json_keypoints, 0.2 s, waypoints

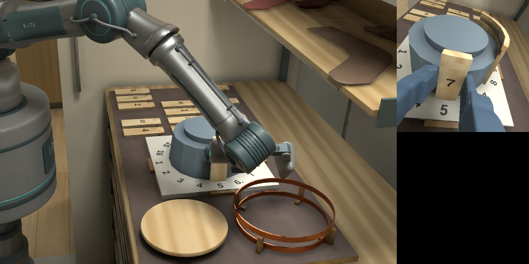R 604 -223 101, 5 83 -56, 100 -6 0, 37. Base. Camera 347 -1234 701, 16 87 -46, 99 -15 5
{"arm": {"points": [598.6, -322.1, 167.5, 575.6, -221.0, 100.7, 632.6, -224.2, 100.5]}, "base": [0.0, 0.0, 0.000]}

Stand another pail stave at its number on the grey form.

{"arm": {"points": [598.9, -322.2, 166.2, 571.3, -220.7, 99.9, 636.4, -224.3, 99.3]}, "base": [0.8, -0.4, 0.000]}
